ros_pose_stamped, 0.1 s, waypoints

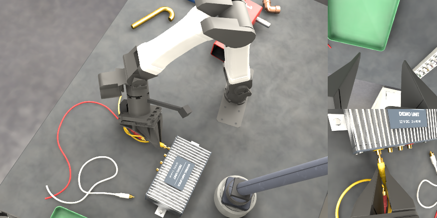R 227 -78 25, -30 53 -79, 14 85 51, 10. L 397 295 113, 3 -1 -100, 6 100 -1, 75. Camera 177 353 1135, 5 -43 -90, -95 -29 8
right_pose: {position: {x: 0.2275, y: -0.0781, z: 0.0247}, orientation: {x: -0.028, y: -0.947, z: -0.276, w: 0.164}}
right_gripper: {position: 0.0097}
left_pose: {position: {x: 0.3975, y: 0.2949, z: 0.1132}, orientation: {x: 0.028, y: 0.999, z: -0.005, w: 0.016}}
left_gripper: {position: 0.0750}

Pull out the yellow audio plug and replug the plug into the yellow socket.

right_pose: {position: {x: 0.2236, y: -0.0770, z: 0.0247}, orientation: {x: -0.025, y: -0.947, z: -0.273, w: 0.168}}
right_gripper: {position: 0.0000}
